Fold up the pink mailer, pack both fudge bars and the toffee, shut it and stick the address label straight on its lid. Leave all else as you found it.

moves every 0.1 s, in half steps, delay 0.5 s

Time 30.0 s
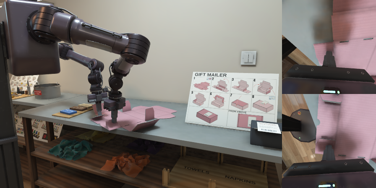C511 R467585508490599513565496576000e497494432 L439585543510599487590497544000e374493592

R500498490491512495540 L621504471477476491540
R497496490493514495540e502486522 L612514463480484488540e562524468
R496496488493514495540e502482522 L600528452481494487540e564530461
R494496489491512495540e500486526 L592540448484498487534e561536455
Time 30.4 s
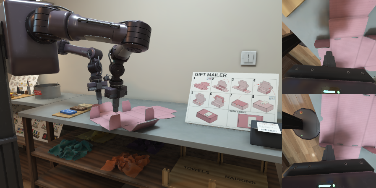C511 R469573503493599509568498573000e499487430 L447574545513598482586498550003e376489592

R495496491492512496538e500486526 L582548452487498487500
R498498494496508498500 L552556468492500491500
R497500497499502498500 L518560488
L500540497
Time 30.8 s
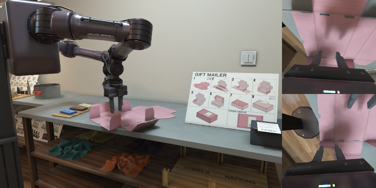C511 R469573501498600503576499565060e499484434 L475579536524591467580501561068e389495585

hold
R497498500
hold
hold
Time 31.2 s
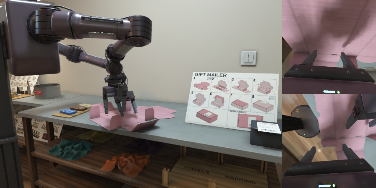C511 R469573500500600500579500561090e499482437 L485591530528588463580500560081e398502577

hold
R496498498
L496498498
hold
